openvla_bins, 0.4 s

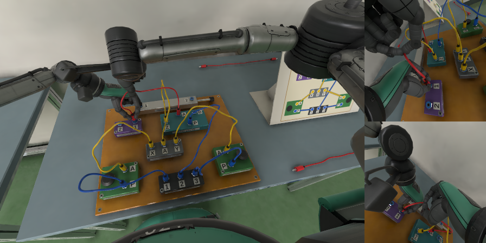R -152 -91 466, -5 51 86, -33 -82 46, 0, tips 17 39 107, 19 52 108, 6 45 63, -10 43 56, -22 42 51. L -174 -22 547, 13 72 68, -82 47 -34, 5, tips 16 -35 124, 24 -53 125, 6 -56 125, -10 -43 56, -22 -41 51. Base. Head -11 49. Camera 1317, 2 -59 -81

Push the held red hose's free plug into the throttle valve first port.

128 128 128 128 128 128 1 128 128 128 128 128 128 128 128 128 128 128 128 128 128 128 127 136 138 128 128 128 0 128 125 127 128 129 128 128 129 127 128 128 128 128 128 128 128 128 128 128 128
